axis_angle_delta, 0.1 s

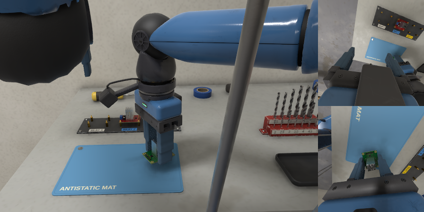R 374 112 858, 1 0 -100, 92 39 0, 39. L 472 296 1007, 0 0 -100, 0 -100 0, 94. Camera -41 159 1150, 90 -11 -42, -13 -99 -2

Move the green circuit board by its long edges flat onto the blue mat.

right position: -0.7 0.6 -1.4; rotation: 0.99 0.02 0.11 0.3; gripper: 3.4
left position: 0.0 0.0 0.0
